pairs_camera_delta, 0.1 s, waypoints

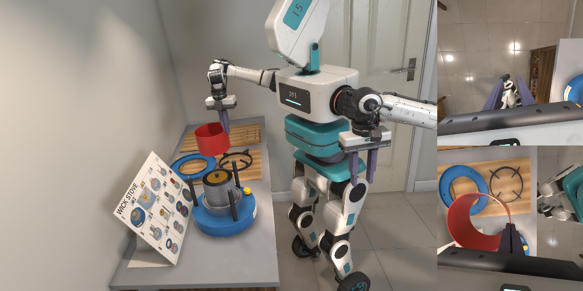R 37 -66 1330, 19 87 46, 93 0 -37, 1. L 440 106 884, 18 87 45, -98 17 6, 37. Base. Camera 829, -18 -87 -45

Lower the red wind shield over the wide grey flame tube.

R: position x=-1 y=+6 z=-35 rotation rx=-0.4 ry=-0.3 rz=+0.6 grip=-1 | L: position x=+0 y=+0 z=+1 rotation rx=+0.5 ry=-0.5 rz=-0.5 | base forward=+0 left=+0 turn_left=+0.0
